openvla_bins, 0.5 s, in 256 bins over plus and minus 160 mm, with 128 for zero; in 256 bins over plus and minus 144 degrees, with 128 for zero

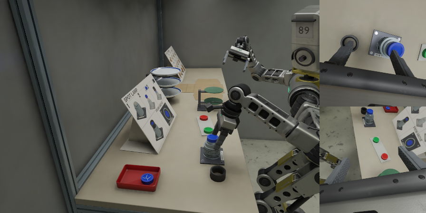R 426 -232 1290, -39 80 -45, -92 -38 12, 110. L 219 127 878, -26 82 50, 15 -48 86, 85. Base. Camera 602, -5 -92 -39

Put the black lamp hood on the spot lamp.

128 128 128 128 128 128 255 127 160 99 126 120 114 196 128 128 128
